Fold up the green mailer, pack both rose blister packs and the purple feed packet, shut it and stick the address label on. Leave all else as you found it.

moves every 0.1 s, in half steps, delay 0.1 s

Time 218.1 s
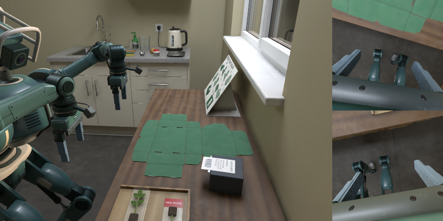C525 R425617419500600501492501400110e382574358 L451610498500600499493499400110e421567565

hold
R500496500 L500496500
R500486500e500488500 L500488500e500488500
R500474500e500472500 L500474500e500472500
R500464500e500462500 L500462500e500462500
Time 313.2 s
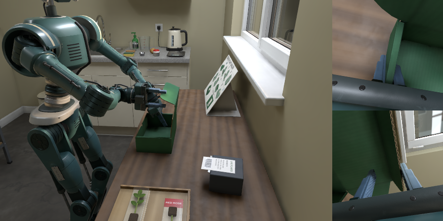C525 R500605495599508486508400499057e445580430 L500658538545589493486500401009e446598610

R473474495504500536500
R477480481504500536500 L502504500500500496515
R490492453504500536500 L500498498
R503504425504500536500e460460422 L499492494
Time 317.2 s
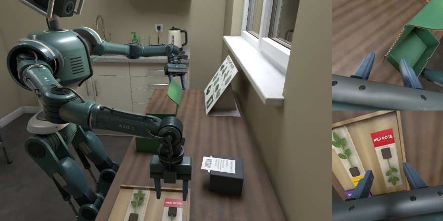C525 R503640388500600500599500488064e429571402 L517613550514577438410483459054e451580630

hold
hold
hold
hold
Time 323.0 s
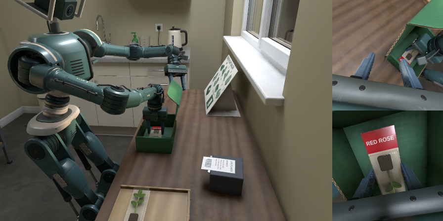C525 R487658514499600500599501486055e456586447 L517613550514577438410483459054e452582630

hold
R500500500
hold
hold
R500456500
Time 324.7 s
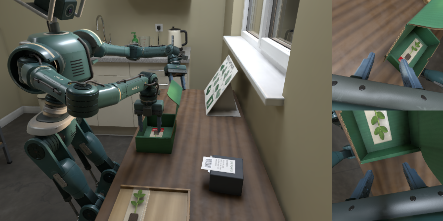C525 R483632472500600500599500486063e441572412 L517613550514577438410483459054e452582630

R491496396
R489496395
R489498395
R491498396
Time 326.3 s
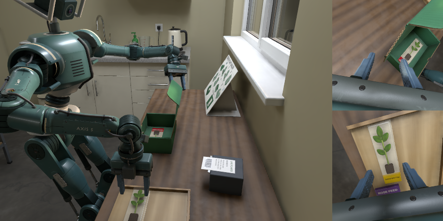C525 R475640394499600500599501487063e402569388 L517613550514577438410483459054e452582630

hold
hold
hold
R502534502500500498503
R502568502
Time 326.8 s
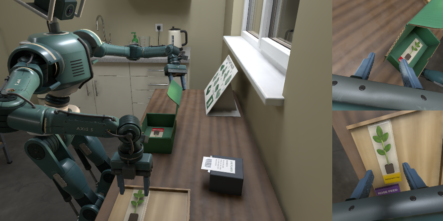C525 R475641394500600500599500487064e402570389 L517613550514577438410483459054e452582630

R500570500e517514506
R500552500
R498536500
R496528500
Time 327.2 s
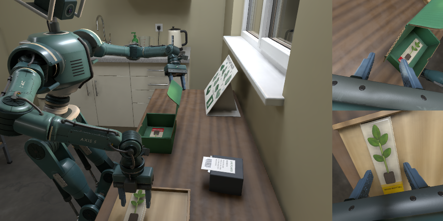C525 R475653394500600500599500487066e404572389 L517613550514577438410483459054e452582630

R498516500
hold
hold
R500500500500500500494
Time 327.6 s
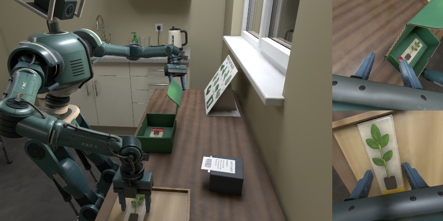C525 R475657394500600500599500487066e405574390 L517613550514577438410483459054e452582630

hold
R500500500500500500494
hold
R498500500500500500494
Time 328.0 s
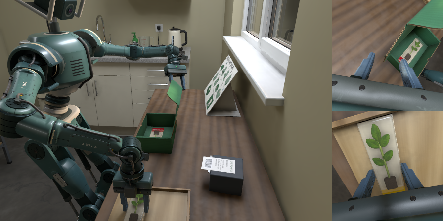C525 R475657394500600500599500487056e405574390 L517613550514577438410483459054e452582630

hold
hold
hold
R502462500
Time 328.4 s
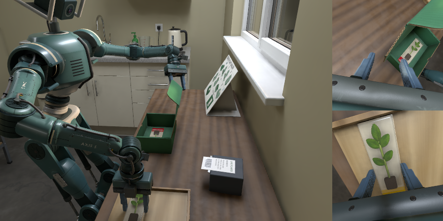C525 R475657394500600500599500487055e405574390 L517613550514577438410483459054e452582630

R502426502
R501412508500500500504
R501420522
R504432548
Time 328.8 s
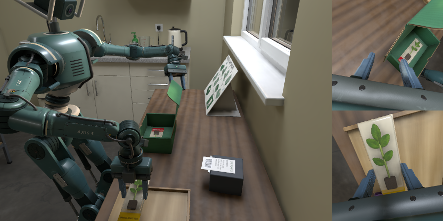C525 R475641396500600500599500487055e401569388 L517613550514577438410483459054e452582630

R505448572
R507470592500502500500
R508488600e535496510
R507498604
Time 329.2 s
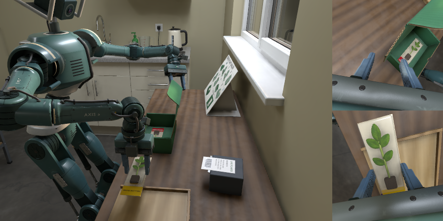C525 R476633412500600499599499486055e404568389 L517613550514577438410483459054e452582630

R507498604
R507500604
R509500604
R507500604
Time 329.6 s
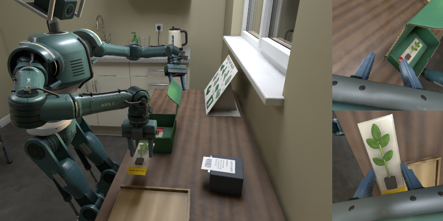C525 R478633437500600499599500486055e417570394 L517613550514577438410483459054e452582630

R507498604e563500535
R509498604502500500500
R508498602
R509500604
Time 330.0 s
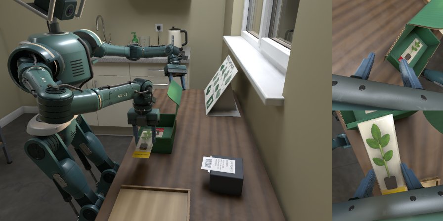C525 R480633457500600499599500486055e427570400 L517613550514577438410483459054e452582630

R511500603
R513500603
R513500603
R513500603e556504578
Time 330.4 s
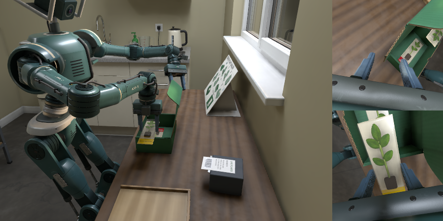C525 R482633480500600499599500486055e442573413 L517613550514577438410483459054e452582630

R515500603e553500584
R514504601e544502583
R514512595
R511536571
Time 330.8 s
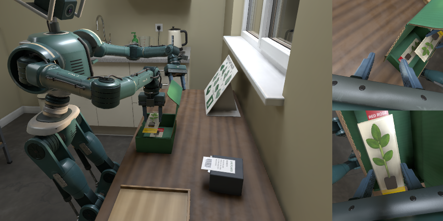C525 R485633502500600499599500486055e453574431 L517613550514577438410483459054e452582630

R505564544
R502580520
R501580506
R500560498
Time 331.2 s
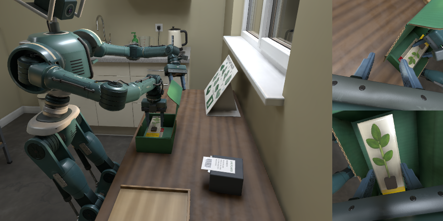C525 R486647510500600499599500486055e456580442 L517613550514577438410483459054e452582630

R500538498500500500510
R500518500500500500508
hold
hold
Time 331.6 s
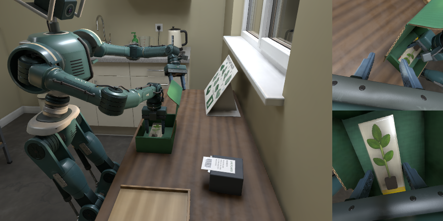C525 R486654510500600500599500486063e455585443 L517613550514577438410483459054e452582630

hold
hold
R500456500
R500412496500500500536e508452483
R498402480e504444469
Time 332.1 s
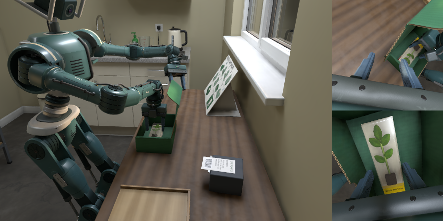C525 R486645510500600500599500486063e456580441 L517613550514577438410483459054e452582630

R495418458
R491446429
R487478407
R483494397
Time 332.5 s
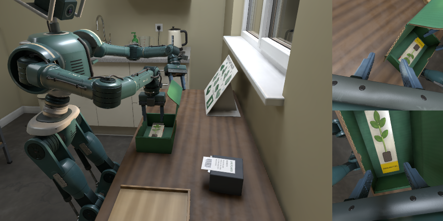C525 R484633496501600500599499486075e451574428 L517613550514577438410483459054e452582630

R483498393500498500500
R483498395e444488422
R485498395e441486429
R485498397e435486431
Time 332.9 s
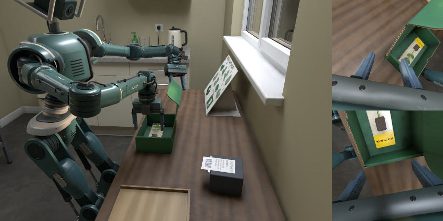C525 R481632476501600500599499487099e442573414 L517613550514577438410483459054e452582630

R483498395498498502500
R485498395
R485496395
R483498397500500500500
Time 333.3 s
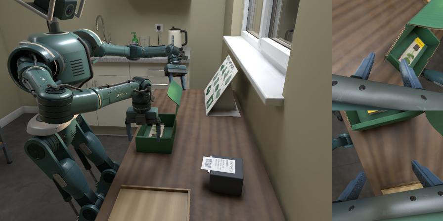C525 R478632453500600500599500488099e427570400 L517613550514577438410483459054e452582630

R485498397
R485498395500498500500
R485498395
R485498395
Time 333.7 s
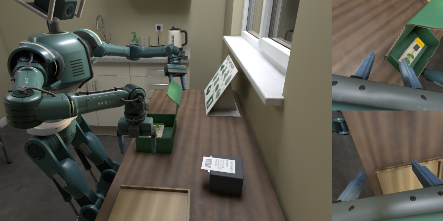C525 R474631427500600501599500489099e408568390 L517613550514577438410483459054e452582630

R485496397498500500500
R485496395
R485498395498498500500
R485498393
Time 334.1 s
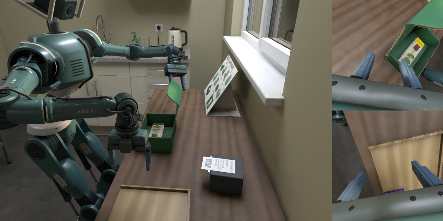C525 R471630407500600500599500490099e399567388 L517613550514577438410483459054e452582630

R485498397
R485496397
R485498395
R483502395498498500500e492494497
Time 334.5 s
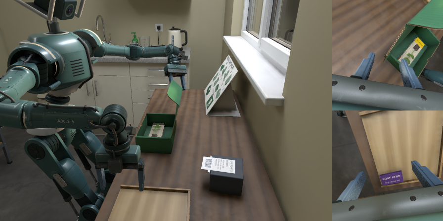C525 R468630385500600500600500490099e393566387 L517613550514577438410483459054e452582630

R484512399e500492498
R490540421e508504503
R493564446
R497550474
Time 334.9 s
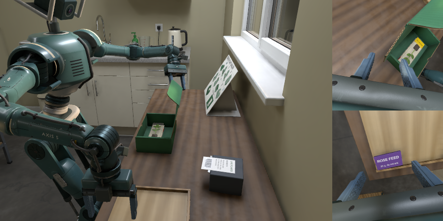C525 R464636366500600500600500491099e393566387 L517613550514577438410483459054e452582630

R499518492
hold
hold
R502538500500500500505
